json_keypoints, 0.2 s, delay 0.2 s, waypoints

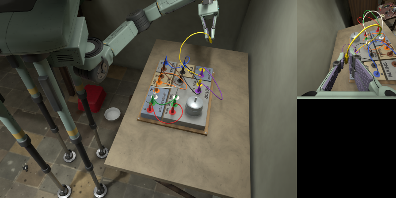R 748 107 253, -6 -83 -55, -90 29 -33, 11. Base. Camera 405 -749 845, 5 65 -76, 100 -8 0
{"arm": {"points": [755.2, 206.6, 318.4, 761.4, 102.1, 257.8, 733.8, 110.9, 247.6]}, "base": [0.0, 0.0, 0.000]}

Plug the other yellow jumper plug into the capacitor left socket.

{"arm": {"points": [758.6, 230.5, 200.5, 760.9, 120.6, 151.4, 741.0, 122.4, 150.5]}, "base": [-0.4, 0.1, 0.000]}
